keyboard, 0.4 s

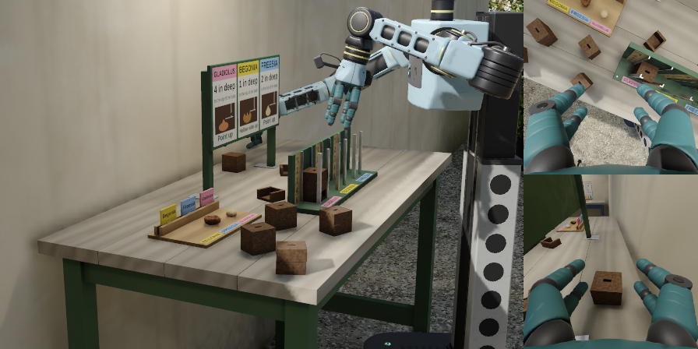R -76 407 2136, -45 28 -85, -88 0 47, 68, tips 19 -42 131, 19 42 131, -19 42 131, -19 -42 131. L 176 260 1622, -26 97 0, 3 0 100, 69, tips 19 43 132, 19 -43 131, -19 -43 131, -19 43 131. Base. Camera 498, 0 24 97, 100 0 0

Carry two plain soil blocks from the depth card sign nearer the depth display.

R> a3 f20 s19 e4 x1
